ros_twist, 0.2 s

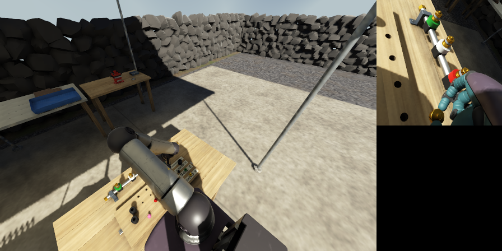R 459 -91 56, 0 0 -100, 68 73 0, 7, tips 18 30 107, 18 61 108, 7 43 66, -10 40 59, -21 40 53. Base. Camera 0 93 886, 51 -53 -68, -72 -69 0

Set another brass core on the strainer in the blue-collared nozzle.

twist: {linear: {x: 0.207, y: -0.046, z: 0.049}, angular: {x: 0.00, y: 0.00, z: 0.00}}
gripper: {position: 0.000}
thumb: {thumb_x: 0.000, thumb_y: 0.000, thumb_z: 0.000}
index: {index_x: 0.004, index_y: -0.007, index_z: -0.005}
middle: {middle_x: 0.000, middle_y: 0.000, middle_z: -0.007}
ring: {ring_x: 0.000, ring_y: 0.000, ring_z: 0.000}
little: {little_x: -0.001, little_y: 0.002, little_z: -0.006}
cmd_vel: {linear: {x: 0.000, y: 0.000}, angular: {z: 0.00}}
